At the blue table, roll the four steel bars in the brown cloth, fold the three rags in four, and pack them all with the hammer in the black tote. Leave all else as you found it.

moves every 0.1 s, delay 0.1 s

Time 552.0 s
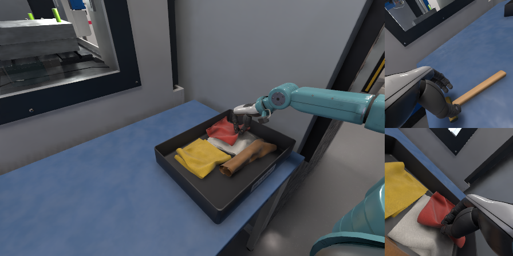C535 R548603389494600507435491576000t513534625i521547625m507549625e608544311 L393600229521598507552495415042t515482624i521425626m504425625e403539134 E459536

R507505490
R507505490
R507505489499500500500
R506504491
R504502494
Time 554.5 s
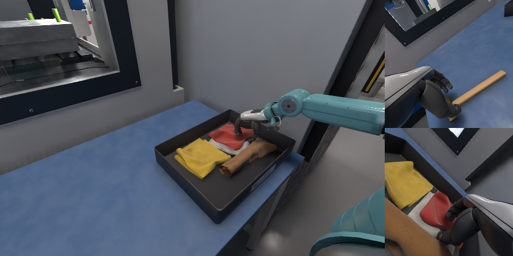C535 R552604383494600507435491576038t515520624i521573625m504574625e613545305 L393600229521598507552495415042t515482624i521425626m504425625e403539134 E459536

hold
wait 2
R500497500
R500493500
R500490500
R499487500
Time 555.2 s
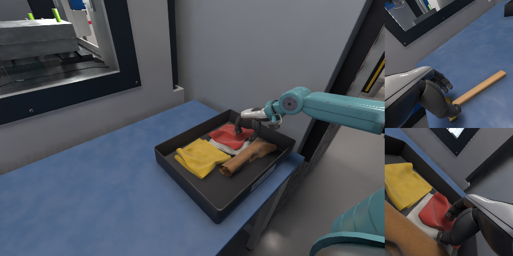C535 R552601383494600507435491576038t515520624i521573625m504574625e613545305 L393600229521598507552495415042t515482624i521425626m504425625e403539134 E459536

R498483500
R497479499500499500500
R495477498
R492476497
R489475496
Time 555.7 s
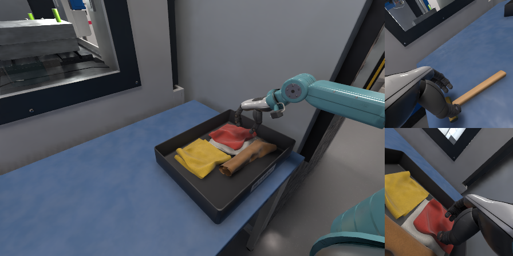C535 R550590383494600507434491575038t515520624i521573625m504574625e613545305 L393600229521598507552495415042t515482624i521425626m504425625e403539134 E459536

R488475496
R488477496
R489481496
R491485497
R493490498
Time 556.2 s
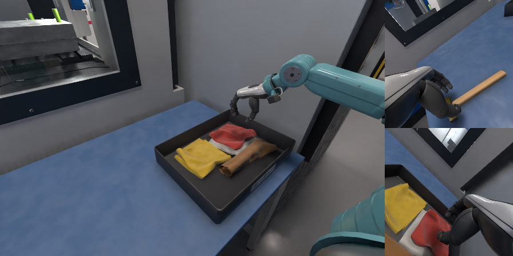C535 R544579381494600507434491575038t515520624i521573625m504574625e611543307 L393600229521598507552495415042t515482624i521425626m504425625e403539134 E459536

R496495499
R499498499
hold
hold
R496499498 L500501500
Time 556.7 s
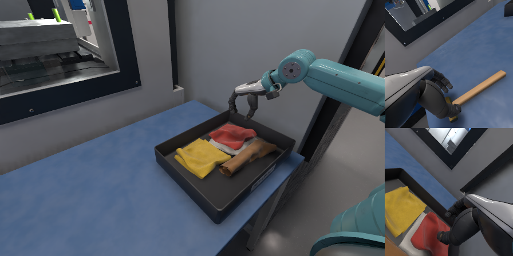C535 R543578380494600507434491575038t515520624i521573625m504574625e611543308 L393600229521598507552495415042t515482624i521425626m504425625e403539134 E459536

R492497496 L500502500
R487495493 L501503500
R482493490 L501504500
R477491487 L501505500
R474490485 L501506501
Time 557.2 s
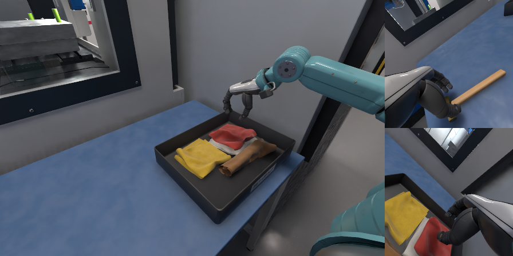C535 R535575376494600507434491575038t515520624i521573625m504574625e609542310 L393602229521598507552495415042t515482624i521425626m504425625e403539134 E459536

R472489484499500500500 L501507501
R472489484 L502507500
R472490484 L502507500
R472491484 L501508500
R472491484 L501508500
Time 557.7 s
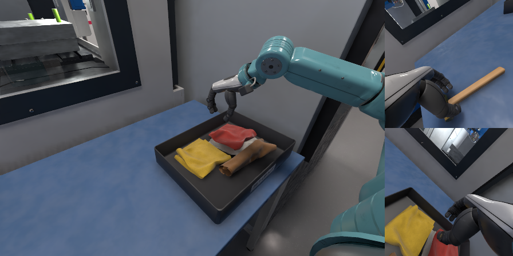C535 R520569368494600506435492575038t515520624i521573625m504574625e603540317 L394606229521598506552495415042t515482624i521425626m504425625e402540135 E459536

R472492483 L501508500
R472492482 L501508501
R472493482 L501508501
R476494485e484492513 L501507500
R480495488e487492510 L501506500
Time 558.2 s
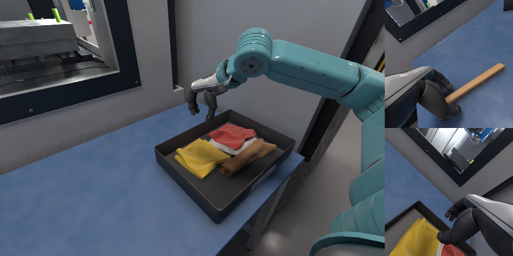C535 R506566359495600506435492575038t515520624i521573625m504574625e595537325 L394610230521598506552495415042t515482624i521425626m504425625e401541136 E459536

R485497490e489494508 L501505500
R489499493e492497506 L500504500
Re496497503
R499499499
hold
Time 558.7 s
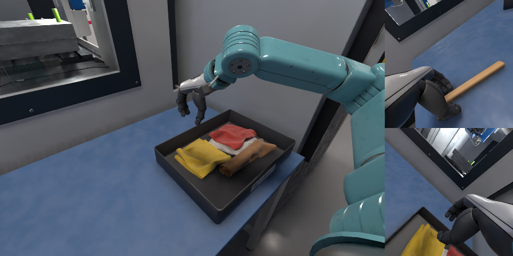C535 R501564356494600506435492575038t515520624i521573625m504574625e591535327 L394612230521598507552495415042t515482624i521425626m504425625e401541136 E459536

hold
Lt500497500i500504500m500502500
Lt500495500i500506499m500504500
Lt500495500i500506499m500504500
Lt500496500i500505500m500504500
Lt500496500m500504500
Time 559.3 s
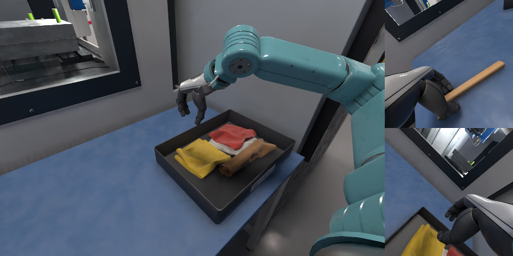C535 R501564356494600506434492575038t515520624i521573625m504574625e591535327 L394612230521598507552495415032t515477624i521431625m504429625e401541136 E459536

Li500504500m500504500
Lt500496500i500505500m500504500
Lt500496500i500505500m500504500
Lt500496500i500504500m500504500
Lt500496500i500501500m500504500
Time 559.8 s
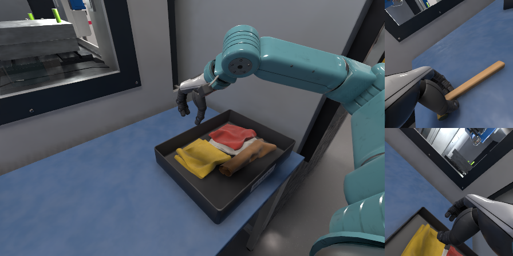C535 R501564356494600506435492575038t515520624i521573625m504574625e591535327 L394612230521598507552495415020t516471624i521437626m504435625e401541136 E459536

Lt500496500m500504500
Lt500496500i500499500m500504500
Lt499496500m500499500
Lt500491497i500507498m500503498
Lt502481493i499515495m500507497
Lt503473488i499520493m500511496
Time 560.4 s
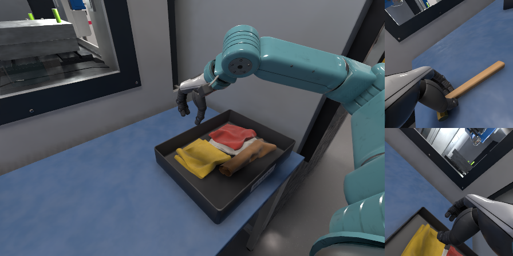C535 R501564356494600506435492575038t515520624i521573625m504574625e591535327 L394612230521598506552495415014t515467624i521438625m504437625e401541136 E459536

Li499518493
Lt503473489i499518493
Lm501510496
hold
hold
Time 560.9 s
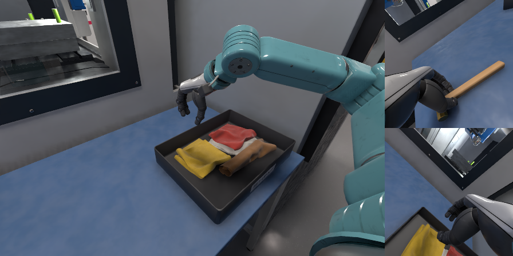C535 R501564356494600506434492575038t515520624i521573625m504574625e591535327 L394612230521598507552495415012t515466624i521439625m504439625e401541136 E459536

L500499500
L500497500
L500494500
L500492501
L500490502
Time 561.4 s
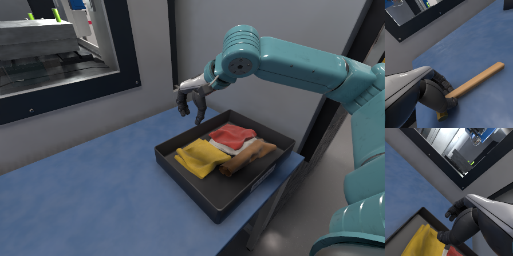C535 R501564356494600506434492575038t515520624i521573625m504574625e591535327 L394610230521598506552495415012t515466624i521439625m505439625e401541136 E459536

L500487503
L500485503
L500485504
L500487503
L500490503
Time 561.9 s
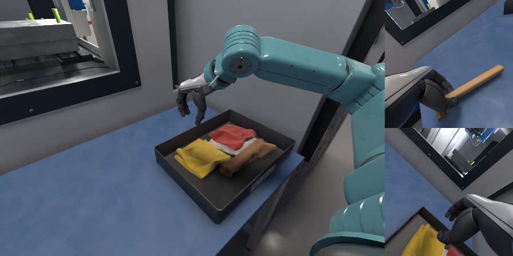C535 R501564356494600506434492575038t515520624i521573625m504574625e591535327 L394603231520598506552495415012t515466624i521439625m505439625e401540136 E459536

hold
hold
hold
hold
L501496503
L502493506500499500500
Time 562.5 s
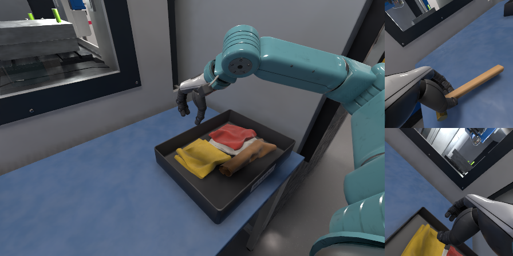C535 R501564356494600506434492575038t515520624i521573625m504574625e591535327 L394602232520598506552495415012t515466624i521439625m505439625e401540136 E459536

L504489509
L504486512501498499500
L506482517501498498500
L507479520501498498500
L508479521501497499500
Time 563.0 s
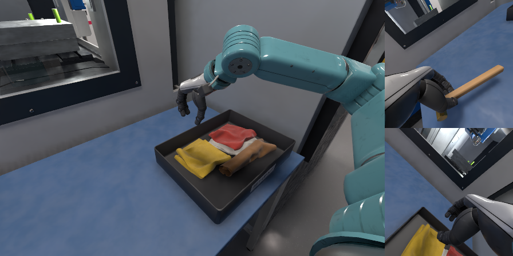C535 R501564356494600506435492575038t515520624i521573625m504574625e591535327 L397595238522597508554494416012t515466624i521439625m505439625e396542142 E459536

L509481521501497499500
L510484522501497499500
L511487523501497499500
L513489524501496499500
L515491524501496499500
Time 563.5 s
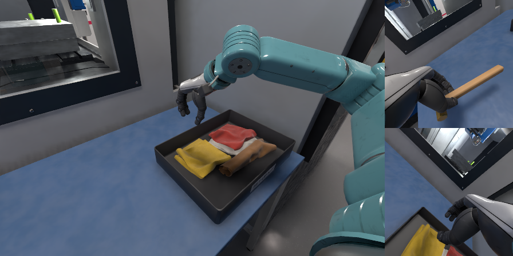C535 R501564356494600506435492575038t515520624i521573625m504574625e591535327 L402586250523597510559495419012t515466624i521439625m505439625e389546155 E459536

L516493524501497499500
L516494525501497499500
L516494525501496499500
L516494525501496499500
L517494525501496499500e495500539
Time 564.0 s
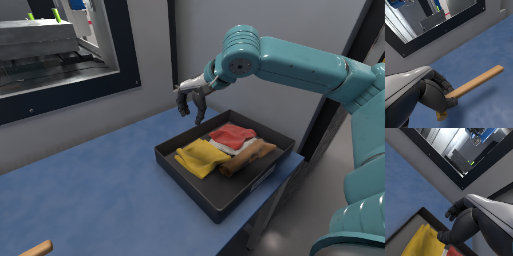C535 R501564356494600506435492575038t515520624i521573625m504574625e591535327 L410583263523596513564495424012t515466624i521439625m505439625e384549174 E459536

L516495525501496500500e496499538
L514495522501497500500
L512495517501498499500
L509496513501498499500
L506497509
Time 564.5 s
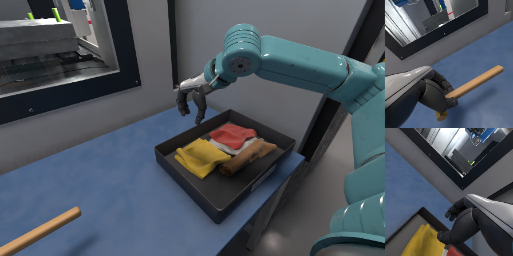C535 R501564355494600506434492575038t515520624i521573625m504574625e591535327 L418580274523596515568495427012t515466624i521439625m505439625e383548190 E459536

R500500500 L503498505
hold
hold
B500500499
B498496491
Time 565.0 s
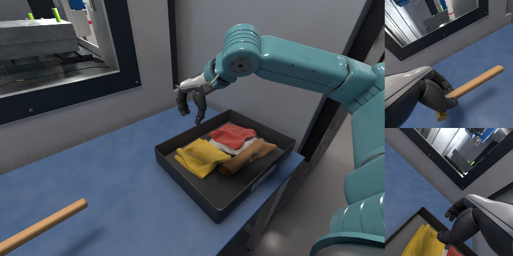C535 R501564355494600506435492575038t515520624i521573625m504574625e591535327 L419580276523596515569495428012t515466624i520439625m505439625e383548192 E459536

B495491475
B492485458
B489480445
B487476437
L501499500 B487475434
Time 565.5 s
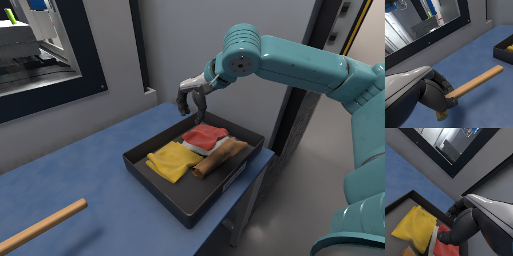C535 R501564355494600506435492575038t515520624i521573625m504574625e591535327 L419580276524596515569495428012t515466624i520439625m505439625e383548192 E459536

B487477437
B489480445
B491485457
B495490473
B498496489
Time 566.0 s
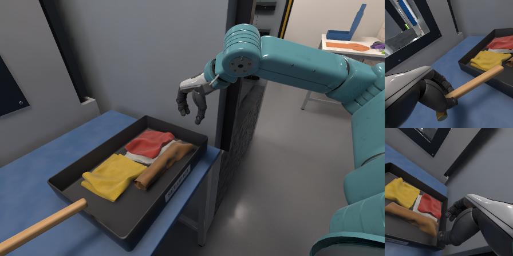C535 R501564355494600506434492575038t515520624i521573625m504574625e591535327 L419580276523596515569495428012t515466624i520439625m505439625e383548192 E459536

hold
hold
hold
hold
L504499504
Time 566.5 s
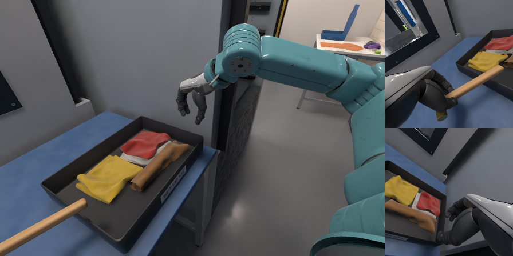C535 R501564355494600506435492575038t515520624i521573625m504574625e591535327 L419580276523596515569495428012t515466624i520439625m505439625e383548192 E459536

L507500507
L512500512500499500500
L517500516501498500500
L521499521501498499500
L524499525501498499500
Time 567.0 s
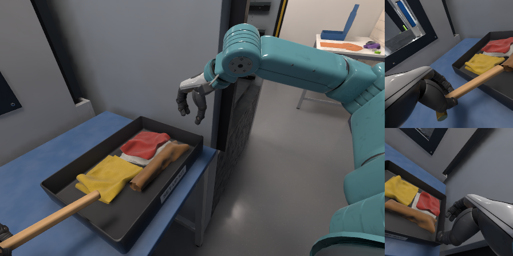C535 R501564355494600506435492575038t515520624i521573625m504574625e591535327 L426580283524596516570495429012t515466624i520439625m505439625e385549204 E459536

L526500526
L527500526501498500500e515498539
L526500525e516497536
L525500525501498499500e518498534
L525502524e519500531
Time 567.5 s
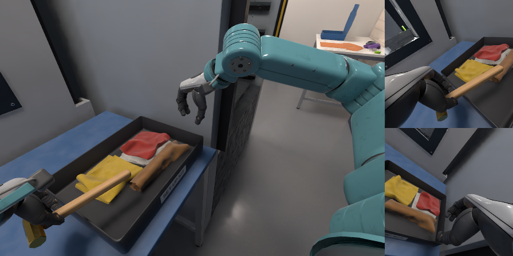C535 R501564355494600506435492575038t515520624i521573625m504574625e591535327 L440581297523596517573495432012t515466624i520439625m505439625e393549224 E459536

L525502524e520500529
L524503523e520500527
L523504522
L521506519
L518509516
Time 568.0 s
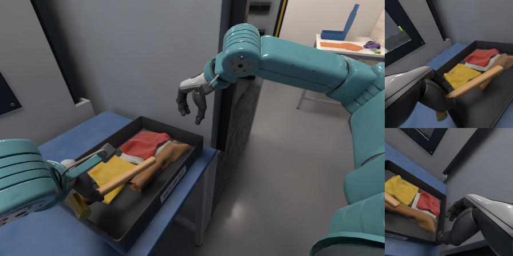C535 R501564355494600506435492575038t515520624i521573625m504574625e591535327 L453583309524596518573495432012t515466624i520439625m505439625e404549237 E459536

L514513513
L511516510
L507518506
L504521502
L502522500e502509499
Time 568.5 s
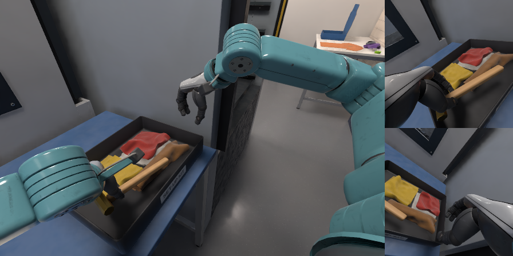C535 R501564355494600506434492575038t515520624i521573625m504574625e591535327 L458592313524596518573495432012t515466624i520439625m505439625e409555241 E459536

L501522500
L500521500
L500520500
L500517499
L500514500
